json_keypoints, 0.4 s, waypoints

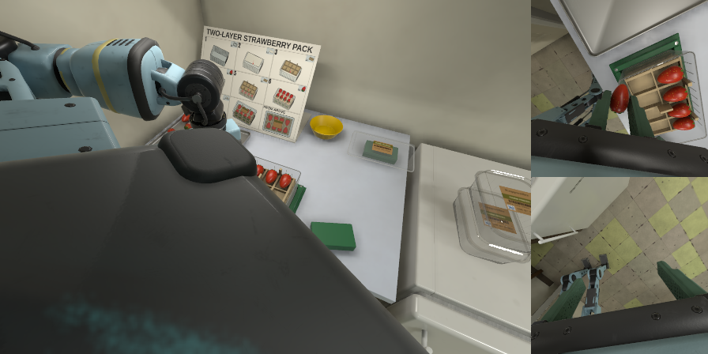R 330 -373 200, 0 0 -100, 0 -100 0, 110. L 250 416 121, -5 -5 -100, 98 -17 -4, 26. Base. Head 53 50. Camera 124 62 526, 39 52 -76, 80 -60 0
{"right": {"points": [330.4, -373.0, 320.0, 330.4, -308.2, 199.9, 330.5, -438.2, 200.1]}, "left": {"points": [255.7, 421.2, 241.0, 272.6, 411.5, 120.4, 227.0, 419.5, 122.2]}, "base": [0.0, 0.0, 0.000], "head": [0.928, 0.866]}

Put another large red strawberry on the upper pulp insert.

{"right": {"points": [330.4, -373.2, 320.0, 330.5, -308.2, 200.0, 330.5, -438.2, 200.0]}, "left": {"points": [312.4, 347.4, 234.8, 329.1, 325.6, 115.9, 298.4, 357.4, 114.0]}, "base": [-0.1, 0.0, 0.000]}
